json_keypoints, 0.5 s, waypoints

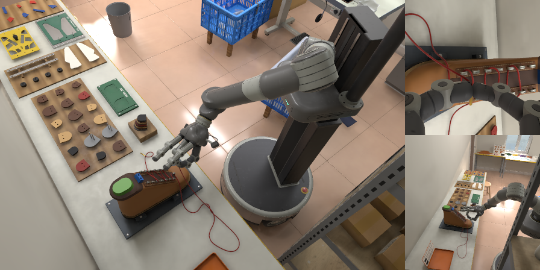R 627 247 154, 58 58 -57, 62 15 77, 0, tips 0 -11 158, 30 105 171, 0 8 160, -30 106 171. Base. Camera 701 771 1128, -16 -55 -82, -98 21 5
{"arm": {"points": [558.3, 177.1, 222.9, 621.2, 245.6, 146.4, 633.5, 248.6, 161.9], "thumb": [0.0, -11.5, 157.9], "index": [30.3, 105.3, 171.0], "middle": [0.0, 8.0, 160.4], "ring": [-30.3, 105.6, 170.9]}, "base": [0.0, 0.0, 0.000]}

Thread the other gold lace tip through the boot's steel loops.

{"arm": {"points": [583.6, 189.4, 191.9, 647.0, 257.3, 115.3, 659.4, 260.2, 130.8], "thumb": [0.0, -9.4, 156.1], "index": [30.3, 105.4, 171.0], "middle": [0.0, 3.7, 158.2], "ring": [-30.3, 106.1, 170.7]}}
